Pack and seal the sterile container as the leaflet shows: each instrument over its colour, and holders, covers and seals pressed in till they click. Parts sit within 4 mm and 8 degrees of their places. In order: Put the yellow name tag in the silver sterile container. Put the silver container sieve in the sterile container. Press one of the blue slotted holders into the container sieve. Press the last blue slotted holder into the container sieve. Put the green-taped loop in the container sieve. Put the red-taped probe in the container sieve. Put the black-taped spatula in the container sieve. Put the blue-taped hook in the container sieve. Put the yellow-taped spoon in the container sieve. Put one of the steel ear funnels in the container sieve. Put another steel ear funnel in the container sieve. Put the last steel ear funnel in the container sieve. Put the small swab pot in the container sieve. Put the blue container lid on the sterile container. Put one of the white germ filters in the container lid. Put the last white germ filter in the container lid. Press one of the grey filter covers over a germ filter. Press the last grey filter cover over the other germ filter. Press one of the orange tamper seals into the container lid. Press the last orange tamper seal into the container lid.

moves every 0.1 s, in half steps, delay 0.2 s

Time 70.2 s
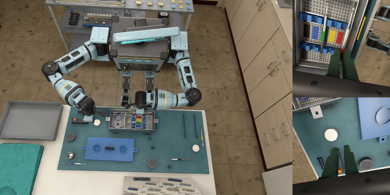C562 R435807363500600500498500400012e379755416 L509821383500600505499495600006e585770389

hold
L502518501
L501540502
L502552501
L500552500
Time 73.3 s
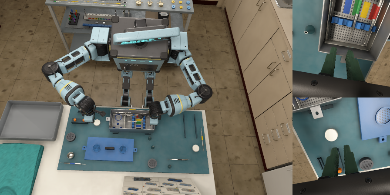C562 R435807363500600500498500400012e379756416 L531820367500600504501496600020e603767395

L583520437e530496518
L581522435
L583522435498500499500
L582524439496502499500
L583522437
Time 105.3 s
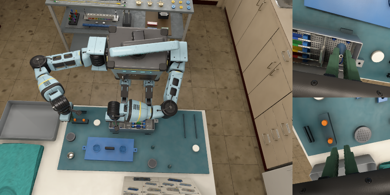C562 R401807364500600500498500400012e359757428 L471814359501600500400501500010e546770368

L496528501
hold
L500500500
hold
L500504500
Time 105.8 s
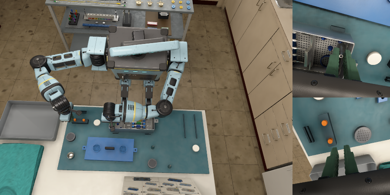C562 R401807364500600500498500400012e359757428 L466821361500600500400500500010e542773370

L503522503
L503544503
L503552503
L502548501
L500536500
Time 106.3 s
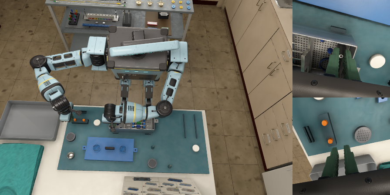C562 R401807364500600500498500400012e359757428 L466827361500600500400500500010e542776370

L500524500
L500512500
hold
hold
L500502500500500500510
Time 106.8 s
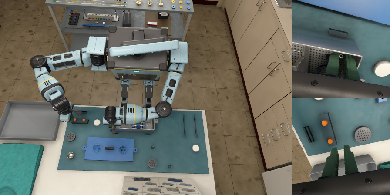C562 R401807364500600500498500400012e359757428 L466835361500600500400500500010e542780372

L500502500500500500505
hold
hold
L500486500
L500462500
L501444498
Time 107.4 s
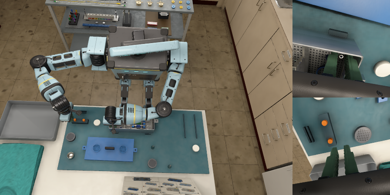C562 R401807364500600500498500400012e359757428 L466835361500600500400500500015e542780372

L502438499e501464490
L516448494500500500510
L536468483
L559486472
L585496460
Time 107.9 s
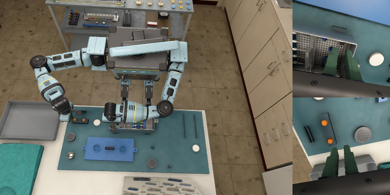C562 R401807364500600500498500400012e359757428 L467822361500600499400500500018e544773369

L597500453
L600502452e591496493
L599504454501502498500
L599508454
L599512454
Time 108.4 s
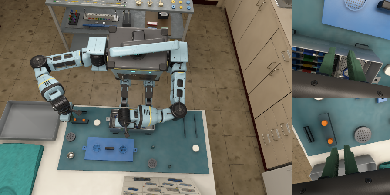C562 R401807364500600500498500400012e359757428 L490820350499600499400499500025e564773366

L597518453
L600520452
L598520451e569498520
L588518457e559496520
L574516464500500500500e545498516
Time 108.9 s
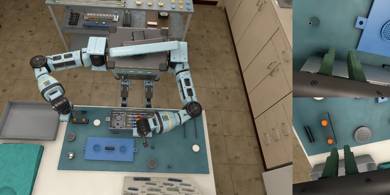C562 R401807364500600500498500400012e359757428 L517824338500600500400500501025e586775369

L550512476
L521504489
hold
hold
hold
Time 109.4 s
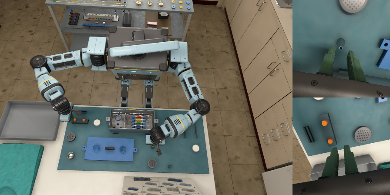C562 R402807364500600500498500400012e359757428 L533827330500600500400500501025e597774373

L502522501
L502544501
L501548502
L500536500
L500520500
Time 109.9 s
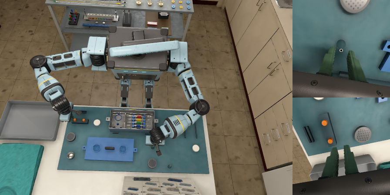C562 R401807364500600500498500400012e359757428 L534832330500600500400500501025e597776374

hold
L500500500
L500500500500500500482
hold
hold
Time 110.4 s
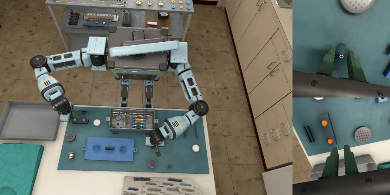C562 R401807364500600500498500400012e359757428 L534837330500600500400500501025e596779374

hold
L500496500
L498480501
L490462506
L468456520
L445458535
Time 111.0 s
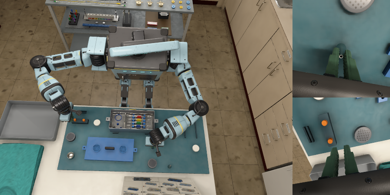C562 R401807364500600500498500400012e359757428 L534836330500600500400500501011e596778374

L430458546e463482482
L425454548e456478480
L422452552
L420454551
L418460553
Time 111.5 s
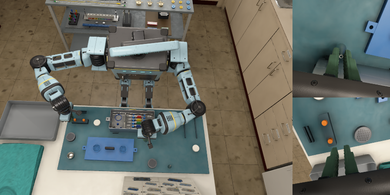C562 R401807364500600500498500400012e359757428 L519823339500600499400500501011e589774370

L415466554
L415480556
L413492556500498500500e421494494
L412500558e418496499
L413502556e418498503
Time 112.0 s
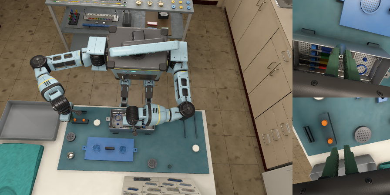C562 R401807364500600500498500400012e359757428 L496813354500600499400500501011e571771366

L423508548
L438518539
L463534523
L482546512
L495532503
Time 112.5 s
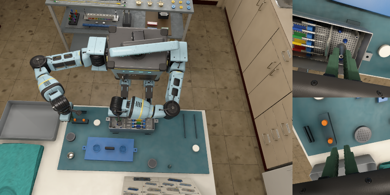C562 R401807364500600500498500400012e359757428 L474815367500600499400500500011e550771367

hold
L500500500
hold
L500504500
L500524500
L499544498
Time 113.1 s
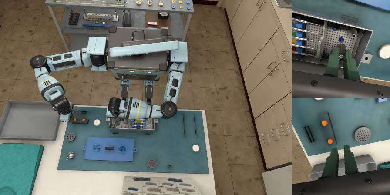C562 R401807364500600500498500400012e359757428 L472821369500600499400500500011e548775368

L499550498
L500546500
L500536500
L500524500
L500512500
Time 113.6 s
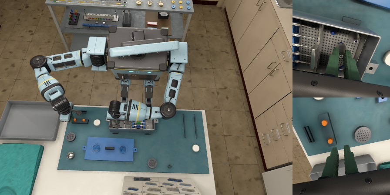C562 R401807364500600500498500400012e359757428 L472830368500600499400500500011e548780370

L500504500502500501500
hold
hold
L500500500500500500510
L500500500500500500505
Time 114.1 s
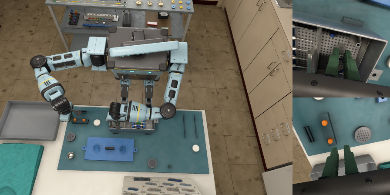C562 R401807364500600500498500400012e359757428 L472835368500600500400500500011e549782370

L500496500
L500478500e501482496
L500456500
L500442500
L504444499500500500509
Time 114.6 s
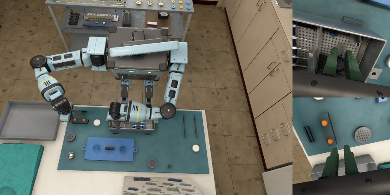C562 R401807364500600500498500400012e359757428 L472833368500600500400500500016e549780370

L516456488
L531474475
L552488460
L570496446
L578500440
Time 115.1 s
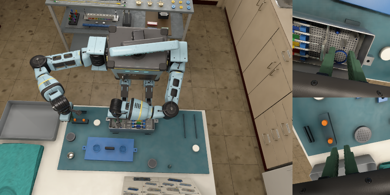C562 R401807364500600500498500400012e359757428 L475820366500600500400500500025e552774368

L581500437e573490497
L581502437e570488500
L581504435
L581506437
L581508437
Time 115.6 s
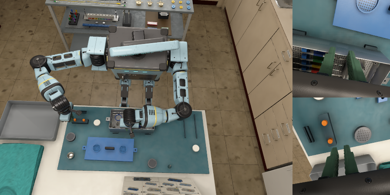C562 R401807364500600500498500400012e359757428 L496820350500600500400500500025e571773367

L579508436498502499500
L579510436
L579510436
L581510437e537490508
L581508437
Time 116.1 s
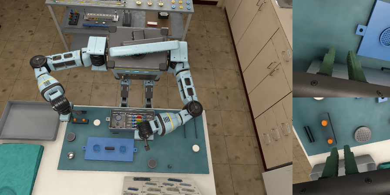C562 R401807364500600500498500400012e359756428 L516821334500600500400500501025e586772369

L581508435
L579508436
L581510435
L581508435
L578508438
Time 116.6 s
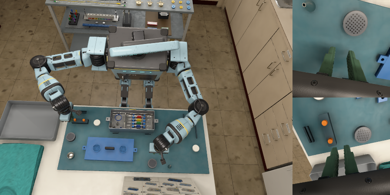C562 R401807364500600500498500400012e359757428 L538824317500600500400500501025e594771371

L566508447
L551506457
L527502476
hold
hold
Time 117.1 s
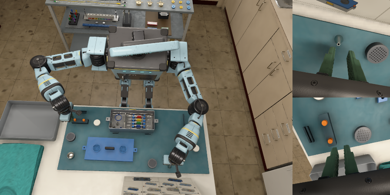C562 R401807364500600500498500400012e359757428 L560827301499600501400499501025e592770371

hold
L499524502
L499546502e498514501
L498550501
L498534499
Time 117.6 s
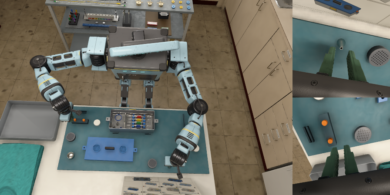C562 R401807364500600500498500400012e359757428 L561828300500600500400500501025e592771371

L499520502
hold
L500500500
L500500500500500500482
hold
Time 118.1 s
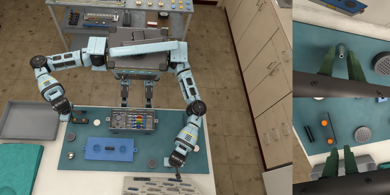C562 R401807364500600500498500400012e359757428 L561837301500600500400500501025e591774371

hold
L500500500
L500498500
L497482503
L489464510
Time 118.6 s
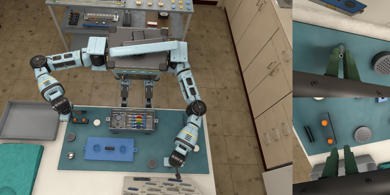C562 R401807364500600500498500400012e359757428 L561836301500600500400500501010e591774371

L467464524
L446474541
L427478555
L417476563
L414476566e491494496
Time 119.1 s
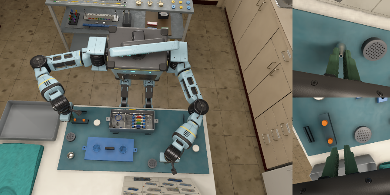C562 R401807364500600500498500400012e359757428 L552829307500600500400500501010e594772371

L412476568e483492493
L414476566502500501492e475494491
L412476566e470498490
L415476564e464498488
L415476564e456496486
